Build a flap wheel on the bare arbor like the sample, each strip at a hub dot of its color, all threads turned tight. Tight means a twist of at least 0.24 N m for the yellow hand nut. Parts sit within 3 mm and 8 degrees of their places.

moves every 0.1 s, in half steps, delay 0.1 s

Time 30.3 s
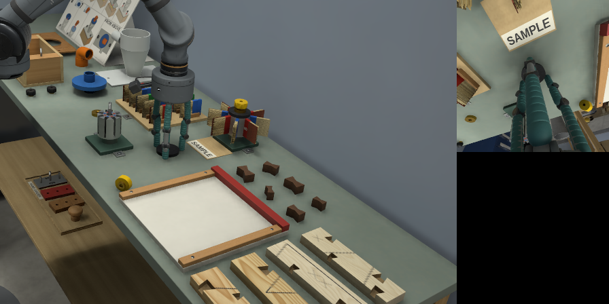C528 R483668563500600500583500444057e440553555

R500500500500500500513
hold
hold
hold
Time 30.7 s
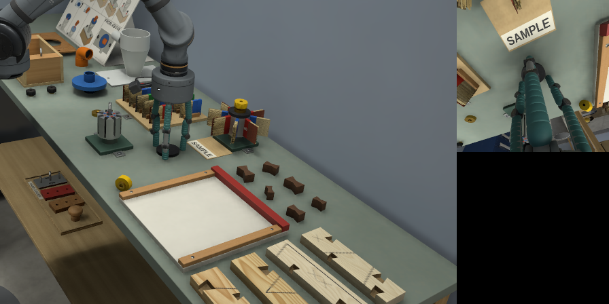C528 R483668563500600500583499444068e440553555

hold
hold
R500488500
R500466500
R497440510500502500500
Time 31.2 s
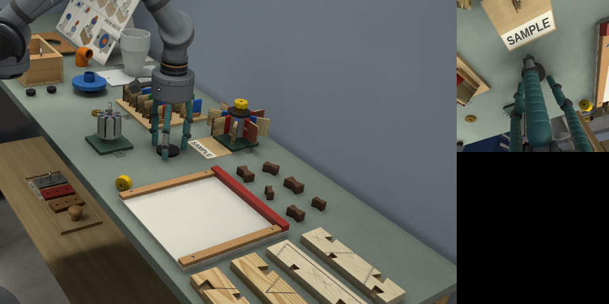C528 R483667563500600500583500444070e440553555

R491420527500508502500
R483424557500516502460
R473450588500526500500
R468476609500532500500
